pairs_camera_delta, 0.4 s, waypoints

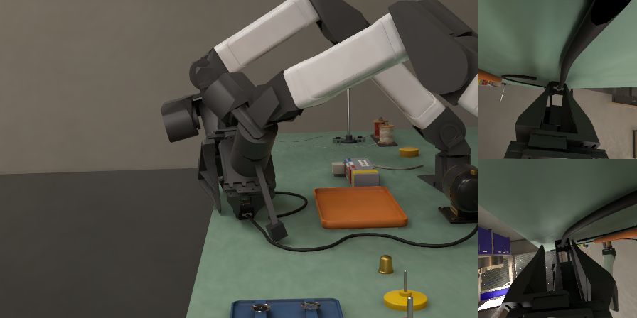R -7 76 1262, 21 75 -63, 97 -9 22, 50. L 11 84 1222, -12 48 87, -98 7 -18, 24. Camera 328, -4 -98 -19

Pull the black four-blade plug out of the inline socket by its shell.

R: position x=+6 y=+1 z=+1 | L: position x=+0 y=+0 z=+0 grip=-10
